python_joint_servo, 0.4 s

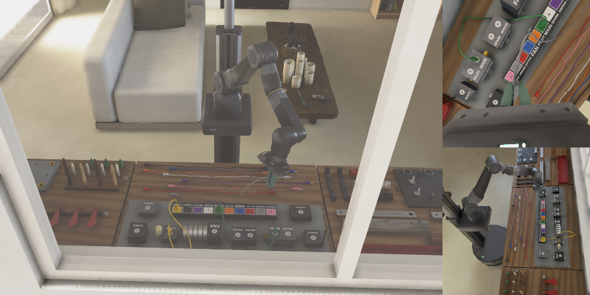R joints -27 54 63 -14 62 87, 676 185 183, 12 -17 -98, -81 -59 0, 11. Torso joints 524. Base. Camera 1991 12 1422, -78 -2 -63, -3 100 0
arm.servo_j([-0.464, 0.944, 1.099, -0.242, 1.074, 1.517])
arm.gripper.move(0.011)
torso.move(0.524)
base.move(0.000, 0.000, 0.000)

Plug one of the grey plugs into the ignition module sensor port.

arm.servo_j([-0.484, 1.028, 1.274, -0.639, 0.814, 1.736])
arm.gripper.move(0.000)
